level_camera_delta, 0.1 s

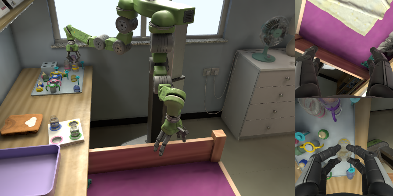R -576 823 1814, 0 100 0, 99 0 10, 11, tips 19 -13 146, 18 13 145, -18 14 145, -18 -14 145. L 130 782 820, 0 100 0, -78 0 -62, 126, tips 18 74 147, 18 -74 147, -18 -74 147, -18 74 147. Base. Camera 977, 2 54 84, 100 -3 0

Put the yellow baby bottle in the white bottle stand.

R499477469500500500489t500505498i500492497m500492497r500508497 L500500500 B500500500
